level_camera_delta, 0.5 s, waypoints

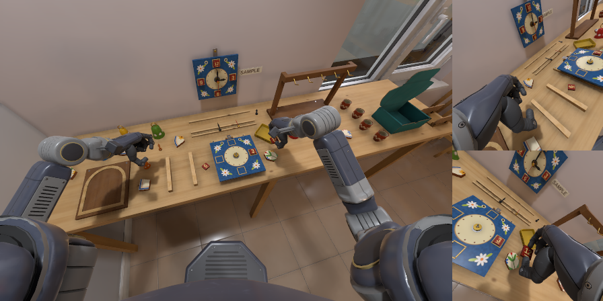R 187 506 399, 0 100 0, -27 0 96, 12, tips 17 28 107, 17 65 108, 7 45 65, -10 42 58, -22 41 52. L -270 498 329, 34 94 0, -16 6 -99, 20, tips 16 -23 106, 17 -71 107, 6 -44 74, -10 -41 66, -21 -39 59. Base. Head 0 55. Camera 1488, 0 82 57, 100 0 0

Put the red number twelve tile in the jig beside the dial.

R499500500500500500488t500503498i500495498m500499501r499499500l500499500 L499500500500500500499t500501501m500500500r500500499l500500500 B497580500
